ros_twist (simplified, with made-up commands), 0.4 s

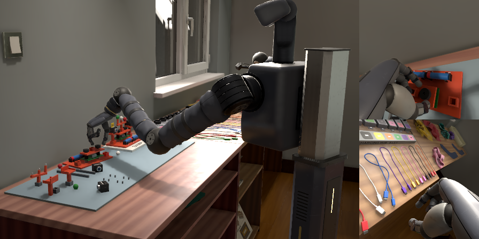R 572 -498 211, -4 -8 -100, 81 -59 1, 13, tips 15 27 124, 15 66 126, 7 44 74, -10 40 66, -22 39 60. L 687 337 85, 0 -1 -100, -59 -81 1, 17, tips 15 -24 124, 15 -69 125, 6 -43 71, -10 -40 65, -21 -39 58. Base. Camera -815 1218 551, 73 -65 -21, -66 -75 2

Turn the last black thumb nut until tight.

right_twist: {linear: {x: 0.000, y: 0.000, z: 0.000}, angular: {x: 0.00, y: 0.00, z: 0.00}}
right_gripper: {position: 0.012}
right_thumb: {thumb_x: 0.000, thumb_y: 0.000, thumb_z: 0.000}
right_index: {index_x: 0.000, index_y: 0.000, index_z: 0.000}
right_middle: {middle_x: 0.000, middle_y: 0.000, middle_z: 0.000}
right_ring: {ring_x: 0.000, ring_y: 0.000, ring_z: 0.000}
right_little: {little_x: 0.000, little_y: 0.000, little_z: 0.000}
left_twist: {linear: {x: -0.001, y: 0.002, z: -0.022}, angular: {x: 0.00, y: 0.01, z: 0.27}}
left_gripper: {position: 0.017}
left_thumb: {thumb_x: 0.000, thumb_y: 0.000, thumb_z: 0.000}
left_index: {index_x: 0.000, index_y: 0.000, index_z: 0.000}
left_middle: {middle_x: 0.000, middle_y: 0.001, middle_z: 0.006}
left_ring: {ring_x: 0.000, ring_y: 0.000, ring_z: 0.000}
left_little: {little_x: -0.001, little_y: 0.000, little_z: 0.002}
cmd_vel: {linear: {x: 0.000, y: 0.000}, angular: {z: 0.000}}
